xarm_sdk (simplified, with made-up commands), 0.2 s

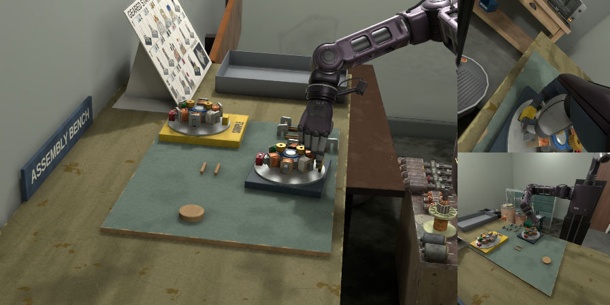R 358 -274 62, -1 2 -100, 3 100 2, 7, tips 13 26 104, 13 54 105, 6 38 53, -9 36 47, -18 35 42. Base. Camera 245 1136 734, 19 -88 -43, -97 -22 3
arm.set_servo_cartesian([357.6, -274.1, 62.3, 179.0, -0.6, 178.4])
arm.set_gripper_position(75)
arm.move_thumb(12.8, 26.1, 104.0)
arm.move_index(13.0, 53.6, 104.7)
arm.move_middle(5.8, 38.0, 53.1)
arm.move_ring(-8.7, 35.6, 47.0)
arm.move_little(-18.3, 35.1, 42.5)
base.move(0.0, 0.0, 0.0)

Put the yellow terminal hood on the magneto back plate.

arm.set_servo_cartesian([357.4, -274.1, 59.7, 179.0, -0.6, 178.4])
arm.set_gripper_position(0)
arm.move_thumb(13.8, 38.7, 100.2)
arm.move_index(14.7, 43.0, 101.2)
arm.move_ring(-8.9, 35.8, 46.9)
arm.move_little(-17.8, 34.7, 42.8)
base.move(0.0, 0.1, 0.0)
